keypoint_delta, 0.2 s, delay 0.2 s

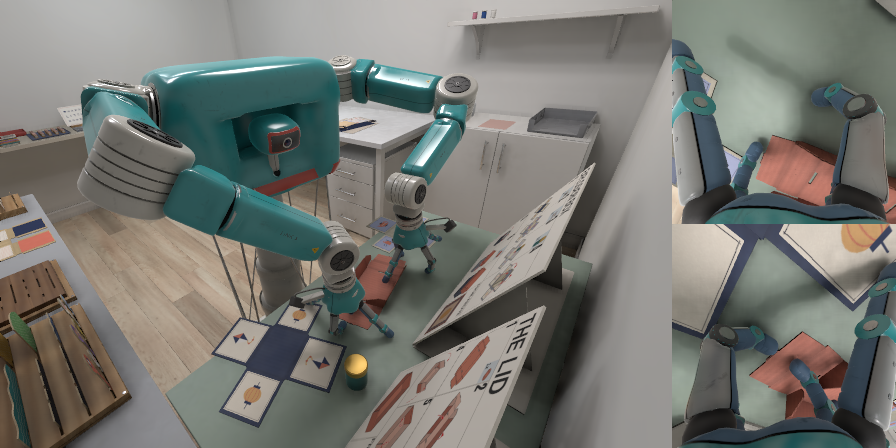R -4 507 448, 8 99 15, 48 -17 86, 21, tips 0 -17 110, 96 0 109, 0 17 111, -94 0 111. L 170 492 614, 18 98 11, 58 -1 -82, 72, tips 0 43 121, 94 0 110, 0 -43 121, -97 0 108. Base. Camera 508, -3 52 85, 100 5 0

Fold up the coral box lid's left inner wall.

R504498507502501504505497512t500498502i501500499m500500500r498500498 L496510499532497474486496542t500521502i502500498m500479501r515500511 B500500500
